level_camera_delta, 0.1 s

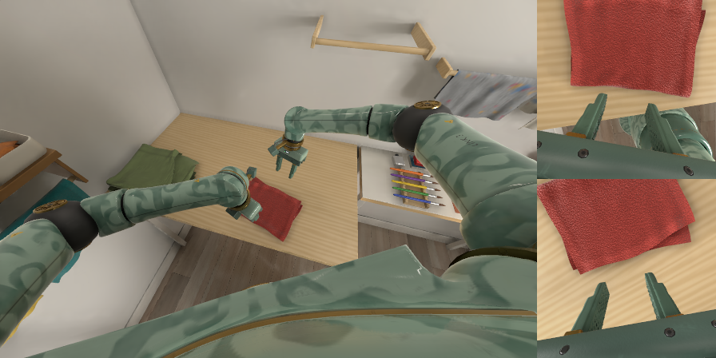R 62 539 421, -12 98 -14, -80 -1 60, 48. L -65 542 254, 11 98 16, 79 1 -61, 51. Base. Head -14 54. Camera 1458, 0 81 58, 100 0 0

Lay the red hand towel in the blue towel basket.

R484514488500495500500 L511514508500495500500 B500500500 E500499
